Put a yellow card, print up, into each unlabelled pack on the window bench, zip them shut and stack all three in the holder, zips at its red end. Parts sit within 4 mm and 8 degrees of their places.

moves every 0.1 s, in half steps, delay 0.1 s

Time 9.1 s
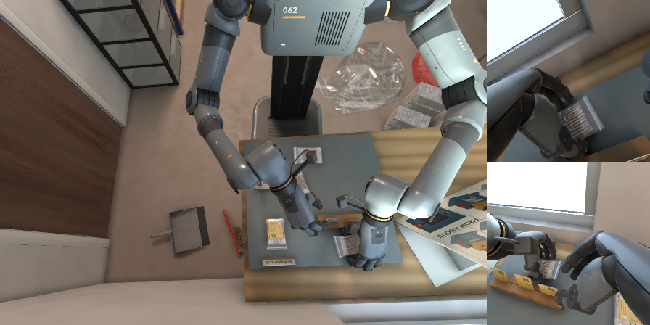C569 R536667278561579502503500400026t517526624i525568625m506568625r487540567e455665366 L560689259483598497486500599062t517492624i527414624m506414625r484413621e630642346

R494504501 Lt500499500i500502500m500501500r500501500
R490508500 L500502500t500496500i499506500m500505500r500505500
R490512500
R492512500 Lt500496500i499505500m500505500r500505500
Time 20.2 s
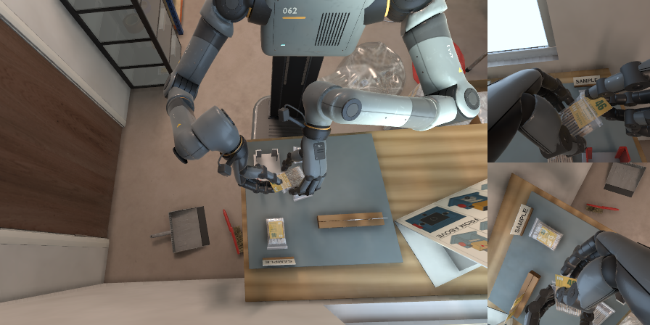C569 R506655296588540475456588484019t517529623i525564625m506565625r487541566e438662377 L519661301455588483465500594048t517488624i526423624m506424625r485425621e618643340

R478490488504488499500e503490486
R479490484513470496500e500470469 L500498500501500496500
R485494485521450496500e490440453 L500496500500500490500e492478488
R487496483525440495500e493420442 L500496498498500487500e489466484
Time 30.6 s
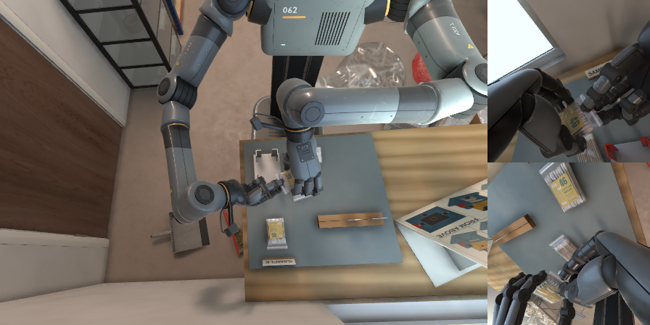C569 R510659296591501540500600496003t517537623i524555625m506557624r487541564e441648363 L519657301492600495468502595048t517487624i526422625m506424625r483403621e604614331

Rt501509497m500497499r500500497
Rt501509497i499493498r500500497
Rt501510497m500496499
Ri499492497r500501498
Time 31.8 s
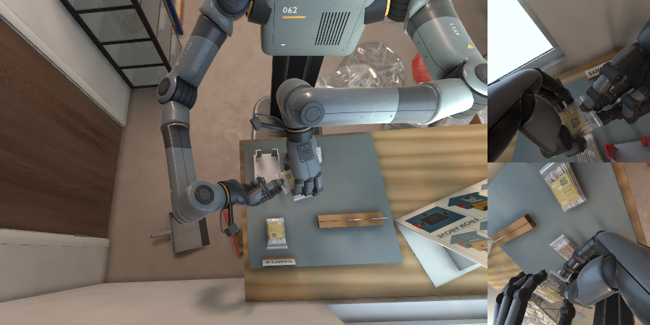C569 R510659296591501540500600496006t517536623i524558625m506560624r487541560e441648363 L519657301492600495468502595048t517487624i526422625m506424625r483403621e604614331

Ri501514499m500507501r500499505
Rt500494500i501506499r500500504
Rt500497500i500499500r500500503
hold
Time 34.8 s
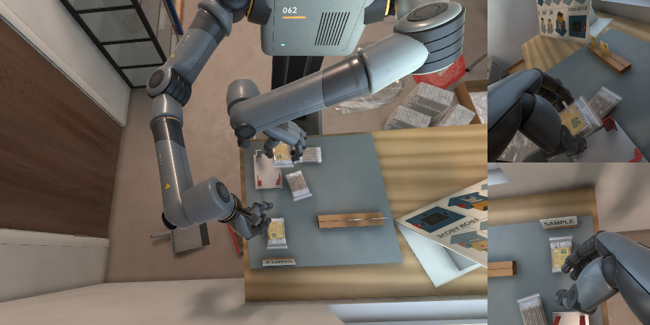C569 R502664279566563541476569432026t517526623i525568625m506567625r487540566e441634356 L514665321494598480400495506048t517487624i526422625m506424625r483403621e571587338

L505498505471500515500
L503498505477500512500
L501498504484500507500
L500500502500500500500
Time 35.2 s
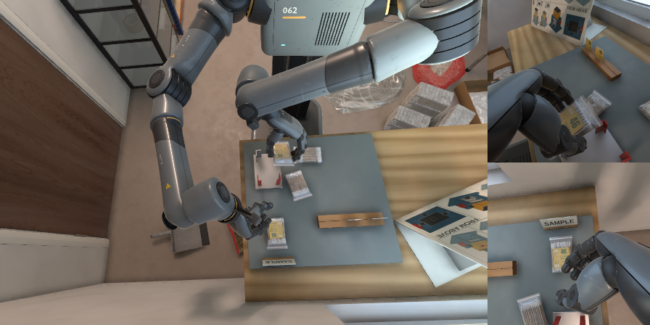C569 R502664279566563541476569432026t517526623i525568625m506567625r487540566e441634356 L515664322485591461401487507048t517487624i526422625m506424625r483403621e573582340

L498500498514500492500
L497500493525500488500
L497502493529500485500
L497502493531500486500
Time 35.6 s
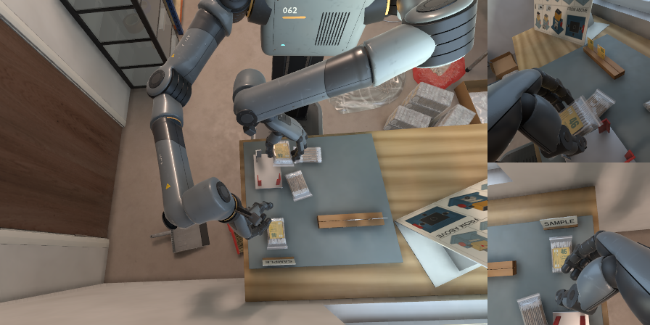C569 R502664279566563541476569432026t517526623i525568625m506567625r487540566e441634356 L514664321490596472401491506048t517487624i526422625m506424625r483403621e573584339

L497502495531500486500e479512502
L499500496525500488500
L498498498516500493500e482500507
L500500498
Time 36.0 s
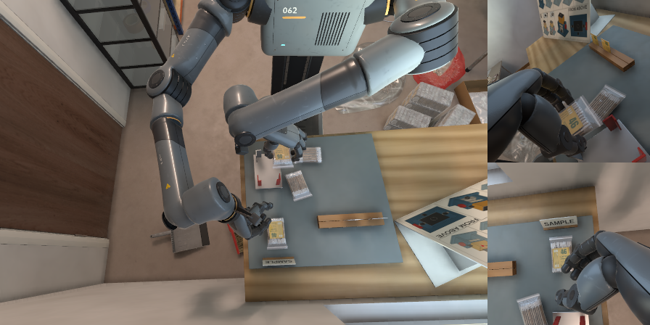C569 R502664279566563541476569432026t517526623i525568625m506567625r487540566e441634356 L514665321500600492400500505048t517487624i526422625m506424625r483403621e569587339

hold
L500500500500500500500
hold
hold
L479506494
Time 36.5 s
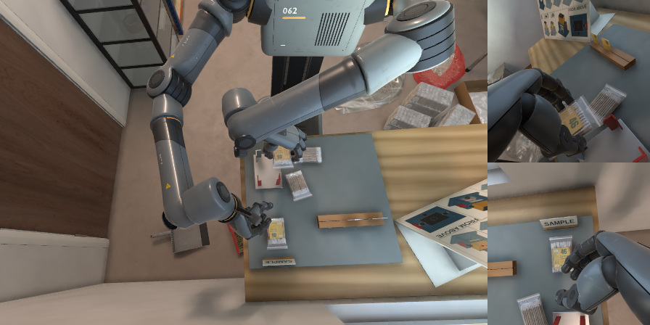C569 R502664279566563541476569432026t517526623i525568625m506567625r487540566e441634356 L514665321500600494400501506048t517487624i526422625m506424625r483403621e568587340

L456512488498500500500
L450524484
L459534488
L479540492
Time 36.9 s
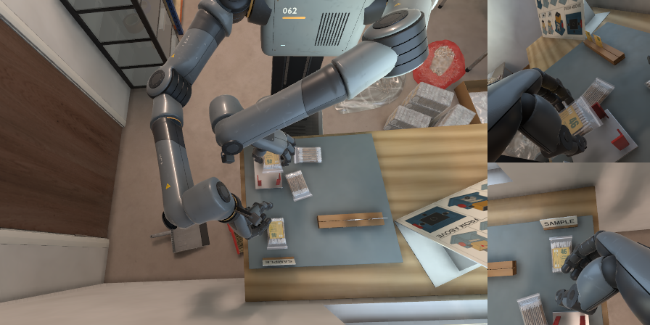C569 R502664279566563541476569432026t517526623i525568625m506567625r487540566e441634356 L506669318501600494400501505048t517487624i526422625m506424625r483403621e560591341

L494542497
L500544500
L500546500
L500544500
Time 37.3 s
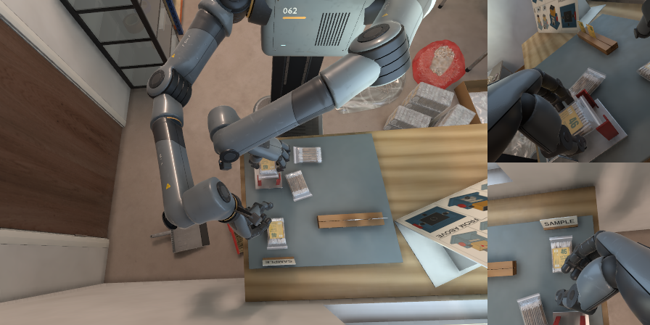C569 R502664279566563541476569432026t517526623i525568625m506567625r487540566e441634356 L504678318501600493400501505048t517487624i526422625m506424625r483403621e556598342

L500542500
L502532500
L502522500
hold
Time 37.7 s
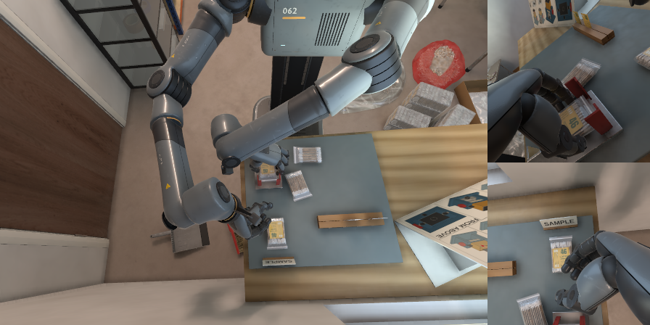C569 R502664279566563541476569432026t517526623i525568625m506567625r487540566e441634356 L504686318501600493400501505048t517487624i526422625m506424625r483403621e555603341

hold
L500500500
hold
Lt502485498i499508499m500506498r500499500
Lt500495500i500503500m500502500
Lt500501500i500499500m500499500
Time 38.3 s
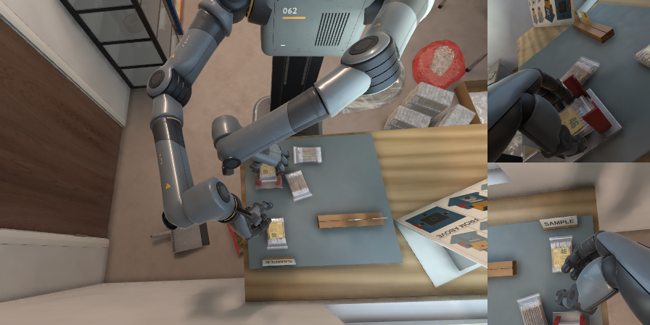C569 R502664279566563541476569432026t517526623i525568625m506567625r487540566e441634356 L504687318501600493400501505048t518487624i526422625m506424625r483403621e555604341

Lt500501500i500499500m500499500r500499500
Lt500501500i500498500m500498500r500498500
Lt500502500i500498500m500498500r500497500
Lt500505500i501494500m500493500r500495500
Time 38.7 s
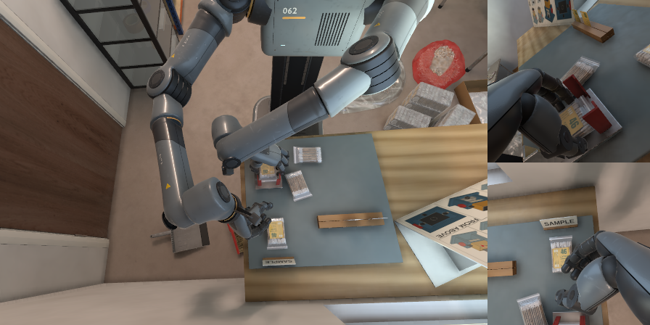C569 R502664279566563541476569432026t517526623i525568625m506567625r487540566e441634356 L504687318501600493400501505052t517490624i527420625m506422625r483401621e555604341

Lt500510500i501489500m500487500r499492500
Lt500511500i501488500m500486500r500494500
Lt500507500
Lt500502500
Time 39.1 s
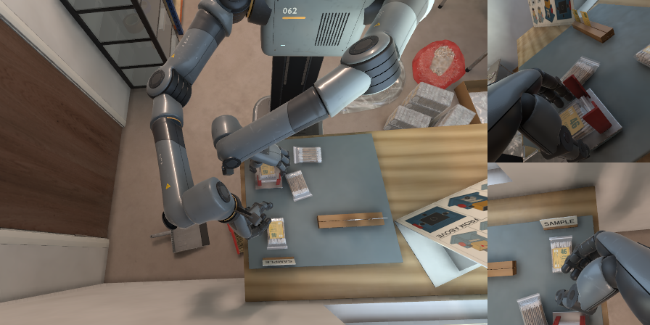C569 R502664279566563541476569432026t517526623i525568625m506567625r487540566e441634356 L504687318501600493400501505073t517499624i528409625m506410625r482393621e555604341

hold
Lr500501500
Lr500503500
Lr500504500
Lr500504500
Lr500504500
Lr500504500
L500494500r500504500
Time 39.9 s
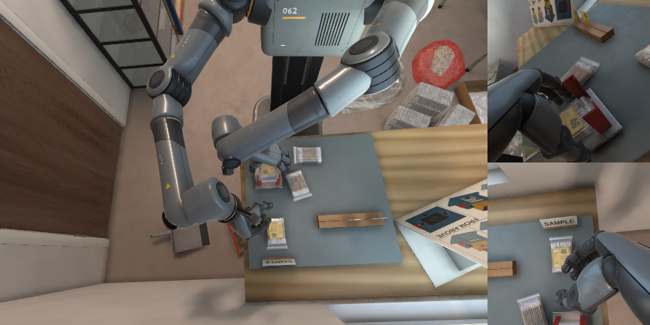C569 R502664279566563541476569432026t517526623i525568625m506567625r487540566e441634356 L504687318501600493400501505078t517501624i528406625m506406625r483399621e555604341

L500474500r500504500
R504498501498498502500 L500446502500502500500r500504500
R526496501491496502500 L504420503498506500500r500503500
R555494502483494503500 L513406505498516500500r500502500
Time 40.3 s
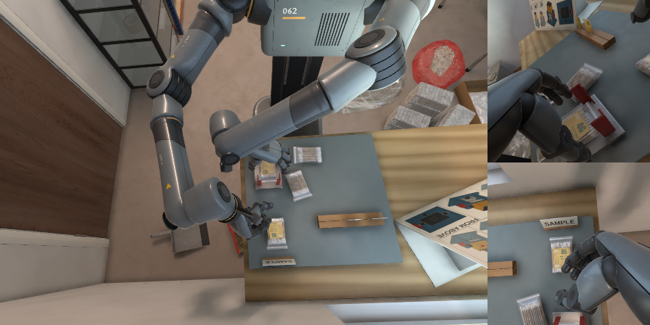C569 R502664279565564541476568431026t517526623i525568625m506567625r487540566e441634356 L504679318501600493400501506078t517501624i528406625m506406625r483404621e556600341

R585490504469488504500 L539422511498538500500
R605490503454482506500 L562450518498560500500
R617494504444476504500 L574474520498570502500
R617500504439476499500 L569486521498572502500
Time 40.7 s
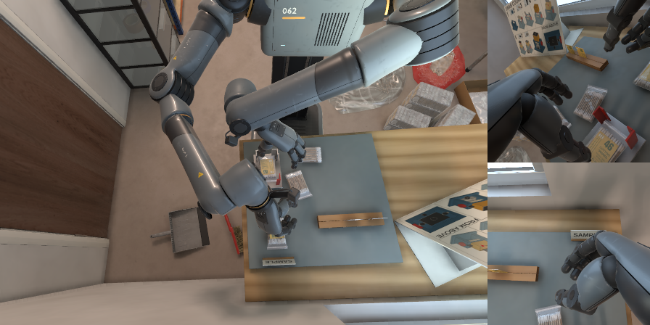C569 R524663279558577526485542410026t517526623i525568625m506568625r487540566e444635355 L515664321495599490411500545078t517501624i528406625m506406625r483405621e573580341

R611508505440478493500 L563496520498572500500e594448510
R602518507447478490500 L561502520498570500500e597456514
R580530505461484489500 L563506520500570502500
R555538502475490491500 L566510518500572502500
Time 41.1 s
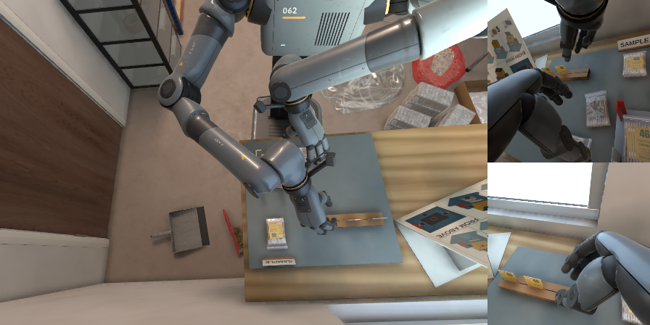C569 R544665279559580507500508400026t517526623i525568625m506568625r487540566e446640355 L527664324489599491441501581078t517501624i528406625m506406625r483405621e589572342

R526528501487496495500 L568518519502572502500
R508512501 L567526521502568502500
L556534519501556504500
L540538514500542502500
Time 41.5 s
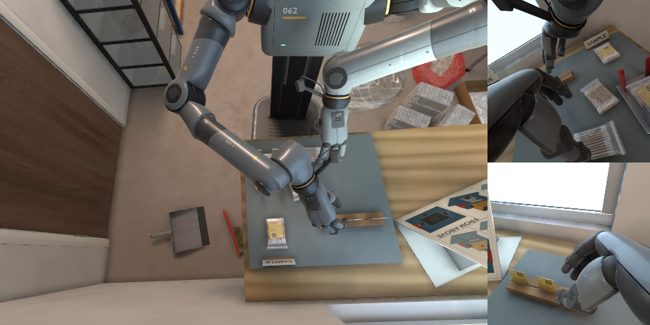C569 R550670279561579502503500400026t517526623i525568625m506568625r487540566e448645356 L542669328483599499493500600078t517501624i528406625m506406625r483405621e622572350

L521528506500524500500
hold
hold
hold
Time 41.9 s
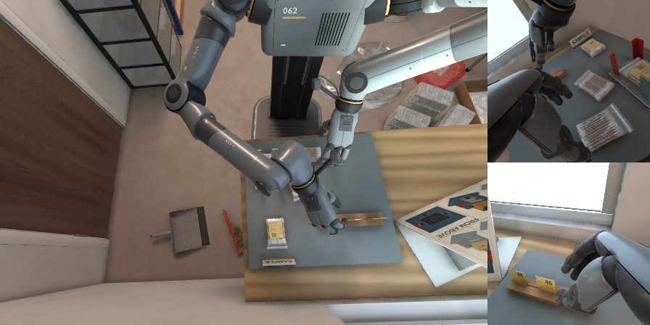C569 R549670279561579502503500400026t517526623i525568625m506568625r487540566e448645356 L545673329483599500504500600078t517501624i528406625m506406625r483405621e627574352

R523508494t500503500i500497500m500497500e522510492 L483520503t500498500i500502500m500502500r500504500
R545520486500498500500t500502500i500499500m500499500 L467540504t500496500i500504500m500505500r501506500
R554530482t501508498i500496499m500496499r500500499 L465554502r501506500e436524451
R550534483t500503500i500497500m500497500r500500501 L473558501t499496500i500504500m500505500r500504500e443530459
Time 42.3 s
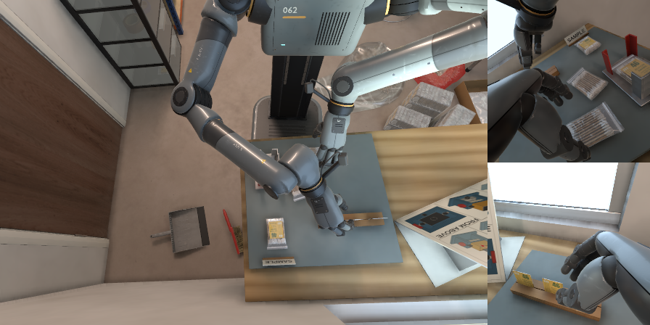C569 R555673277561579502504500400022t517528623i525566625m506566625r487540566e452646354 L540678330483599501504500600073t517498624i528409625m506409625r484410621e621576347

R538536493t500505499i500497499m500497499r500501500 L485554503t499496500i500503500
R522532500t500498501i500499500m500499500r500500501 L495544503t500497500i500501500m500501500
R508518501t500501500i500499500m500499500 L500524500t500500499i500501500m500501500
Rt501507498i500496499m500496499r500500498 L502508500t500498500i500501500m500502500
